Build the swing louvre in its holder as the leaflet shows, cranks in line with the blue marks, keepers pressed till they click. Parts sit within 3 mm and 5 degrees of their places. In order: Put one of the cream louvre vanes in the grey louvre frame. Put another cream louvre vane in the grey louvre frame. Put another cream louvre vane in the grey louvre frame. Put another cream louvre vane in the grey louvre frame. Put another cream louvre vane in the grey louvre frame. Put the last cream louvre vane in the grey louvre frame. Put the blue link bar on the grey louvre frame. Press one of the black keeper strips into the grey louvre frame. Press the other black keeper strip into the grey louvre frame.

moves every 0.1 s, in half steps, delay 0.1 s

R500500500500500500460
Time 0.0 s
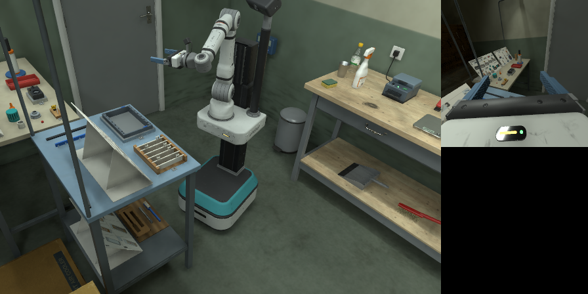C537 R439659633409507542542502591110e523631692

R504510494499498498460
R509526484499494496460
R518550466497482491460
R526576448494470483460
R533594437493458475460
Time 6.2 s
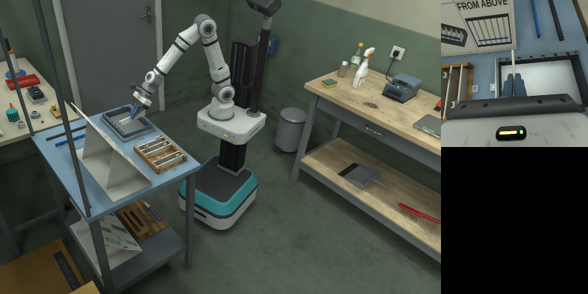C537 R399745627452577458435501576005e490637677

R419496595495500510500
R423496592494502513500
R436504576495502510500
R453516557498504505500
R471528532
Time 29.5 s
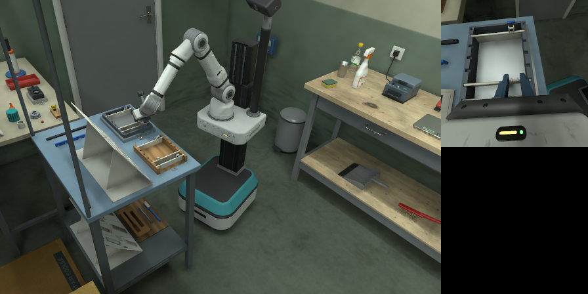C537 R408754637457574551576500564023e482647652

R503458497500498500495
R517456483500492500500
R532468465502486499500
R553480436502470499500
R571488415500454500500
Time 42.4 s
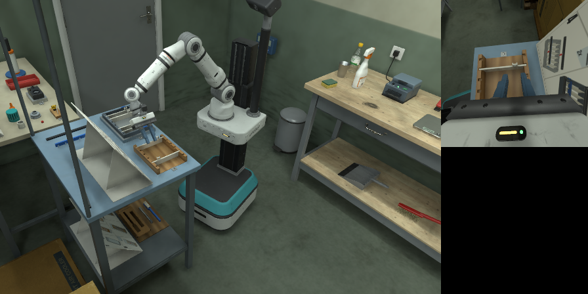C537 R438741569542575449423500436026e475651650

R500498500497500499500
hold
R500500500500500500500
R500500500
R502502499
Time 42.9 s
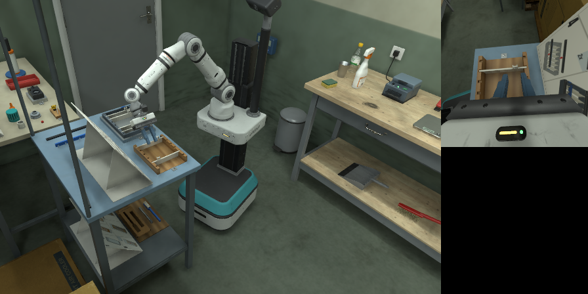C537 R438741569543574449424500436026e475651650

R509512490
R519524476
R529538462
R534546458
R526542467
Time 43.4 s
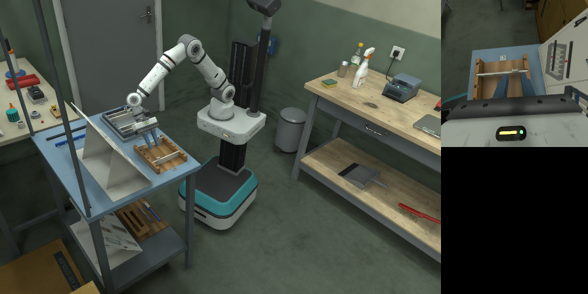C537 R442746564543574449424500435026e475653647

R518532479
R510526488
R507522491
R503512497
hold
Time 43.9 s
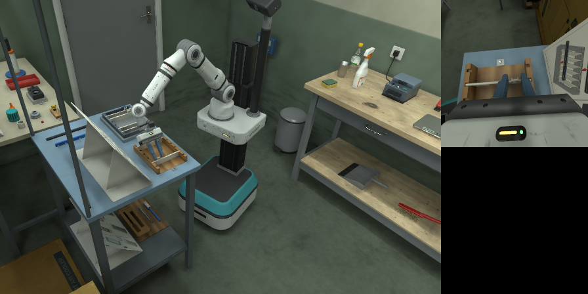C537 R447755558543574449424500436026e474657641

hold
R500500500500500500473
hold
hold
hold
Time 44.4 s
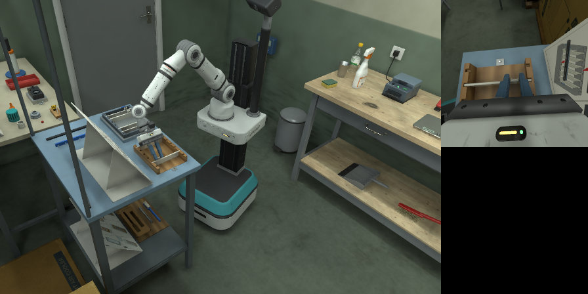C537 R447756558543574449424500436016e474657641

hold
hold
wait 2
R500478500
R500456500
R498434505498502501500
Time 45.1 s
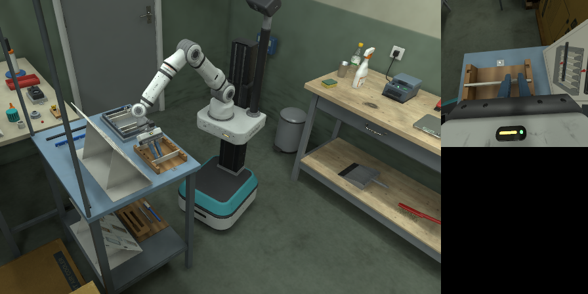C537 R447753558543574449424500436015e475656641

R491424512496508501500
R479436529496526499500
R466458548493546498500
R457480562492560496500
R452492568494570496500
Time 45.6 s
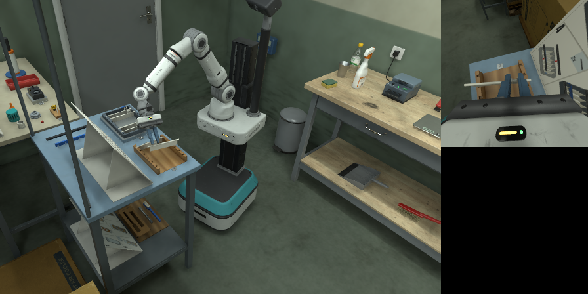C537 R441738566529571436410498457015e482647653

R452496566496574495500
R454496566497574497500
R454498566499574498500
R454500568501574497500
R457500569505574496500
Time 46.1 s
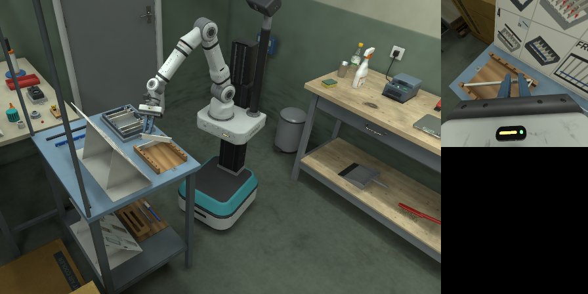C537 R428737584484569429403502524015e493638667

R457500569506572494500
R461500563504568494500
R466500559503564497500
R466500559502564499500
R462498565500568500500
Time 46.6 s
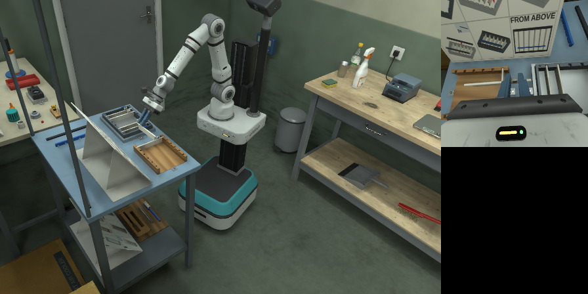C537 R418737602449572454436504577015e501634673

R459496570497574503500
R459494574496576508500
R461496576498576505500
R461498576501576502500
R462498577502576499500
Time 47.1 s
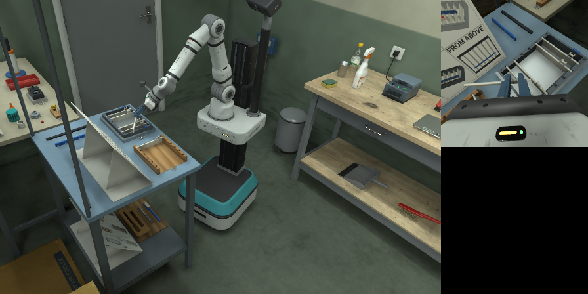C537 R407737622429571495500506600015e502634672

R465498581502576499500
R468500582501574497500
R468500582501570496500
R469510573500562494500
R476526558503548490500
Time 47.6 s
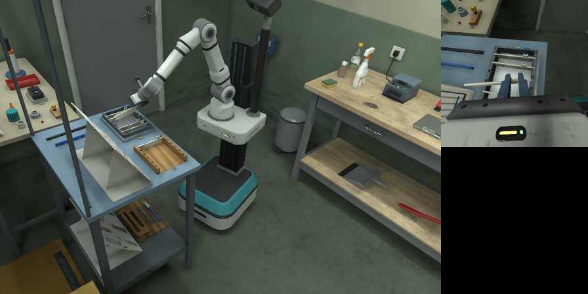C537 R398737644445573540563504578015e492638666

R485538535504530492500
R493536515503512497500
R498524505
R500512500500500500500
hold
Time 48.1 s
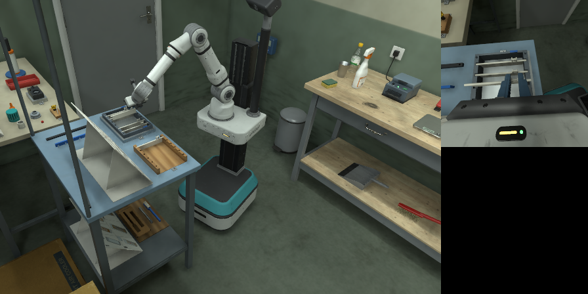C537 R396745651457574551576500565015e481644662

hold
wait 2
R502500499
R503504501
R503508501
R500510500
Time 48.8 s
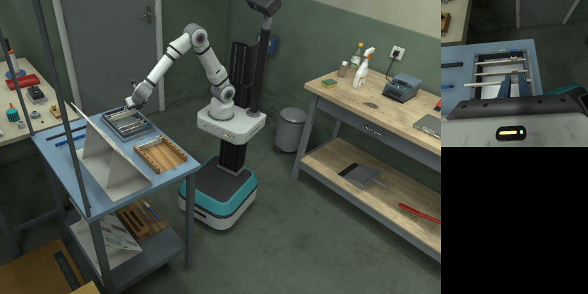C537 R396746651457574551576500565015e481644661

R499510498
R500510500
R500510500
R500510500
R500510500
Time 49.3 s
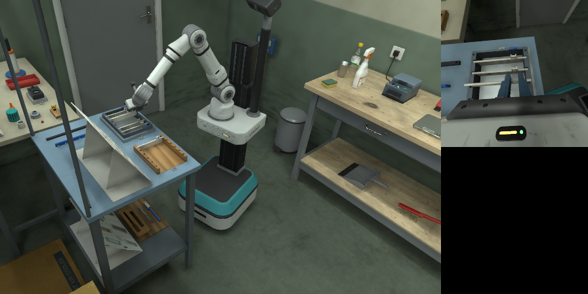C537 R396749651457574551576500565015e480645660

R500510500
R501510502
R501510502
R500510500
R502510499
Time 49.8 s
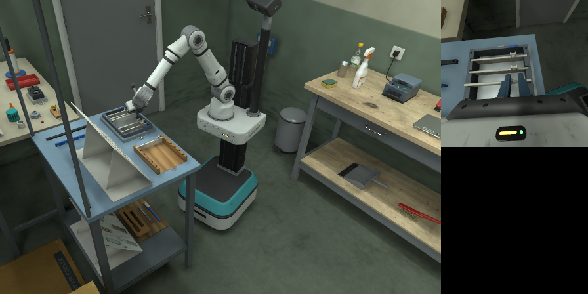C537 R396751651457574551576500565015e478646659

R502510499
R500508500
R500508500
R500508500
R500504500
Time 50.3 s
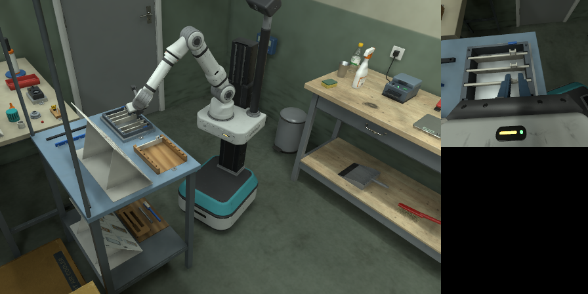C537 R396754651457574551576500565015e477647659

hold
hold
R500500500500500500510
R500500500500500500508
hold
hold
